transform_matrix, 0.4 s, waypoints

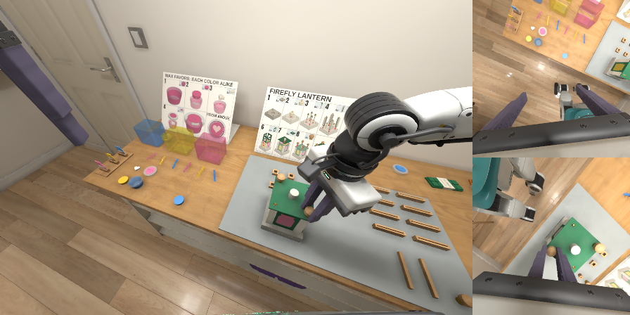R 322 -195 169, 0 0 -100, 98 18 0, 24. L 331 290 403, 0 0 -100, 18 -98 0, 128. Base. Camera 151 -3 544, 70 -3 -72, -4 -100 0
right matrix: -0.177 0.984 -0.002 0.322 0.984 0.177 0.002 -0.195 0.002 -0.001 -1.000 0.169; gripper: 0.024
left matrix: 0.983 0.183 -0.003 0.331 0.183 -0.983 0.001 0.290 -0.003 -0.002 -1.000 0.403; gripper: 0.128
base: 0.000 0.000 0.000

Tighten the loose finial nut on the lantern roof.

right matrix: -0.184 0.983 -0.008 0.322 0.983 0.185 0.002 -0.195 0.003 -0.007 -1.000 0.168; gripper: 0.037
left matrix: 0.983 0.183 -0.003 0.331 0.183 -0.983 0.002 0.290 -0.003 -0.002 -1.000 0.403
